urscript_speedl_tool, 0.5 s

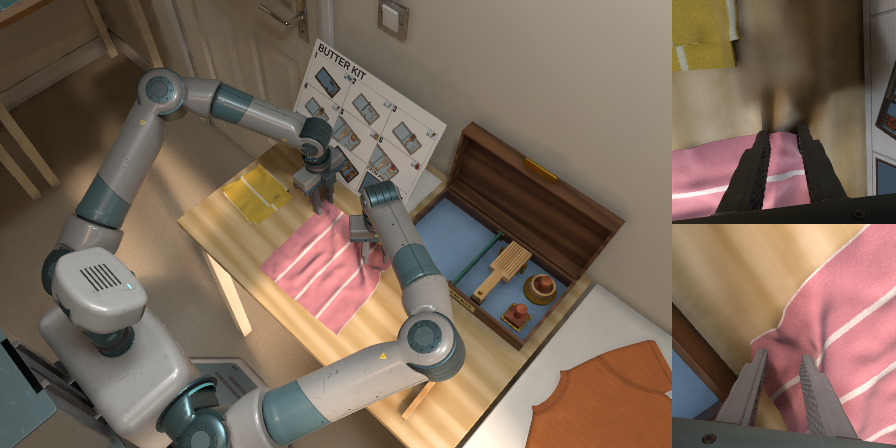R 73 1244 658, 0 100 0, -100 0 -1, 36. L -58 1240 812, 4 100 -4, 70 0 71, 31. Base. Camera 1259, -2 85 52, 100 2 0

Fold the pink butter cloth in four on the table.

speedl(in_tool([0.052, 0.020, -0.114, -0.02, -0.04, -0.51]), a=5) # right
rq_move(184) # right
speedl(in_tool([-0.009, -0.074, -0.119, 0.00, 0.00, 0.00]), a=5) # left
rq_move(194) # left
set_base([0.000, 0.000, 0.000])
